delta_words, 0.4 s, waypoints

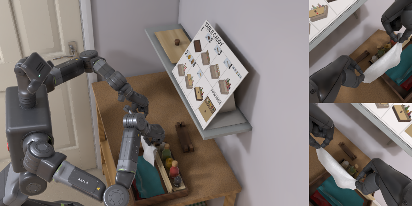R 19 1272 1250, -4 100 8, 88 0 48, 0, tips 15 30 123, 18 45 123, 6 45 63, -10 43 56, -22 42 51. L -41 1275 1415, -1 100 -8, -100 -1 -8, 0, tips 16 -43 122, 16 -58 124, 7 -45 63, -10 -43 56, -22 -41 51. Base. Camera 1468, 1 64 77, 100 -2 0

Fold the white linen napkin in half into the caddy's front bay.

R right 18 down 1 near 58 tipaway 0 open 1t501506498i500498499m500500500r500500500l500500500 L right 17 down 1 near 58 tipaway 0 open 1t500498499i500502500m500500500r500500500l501501501
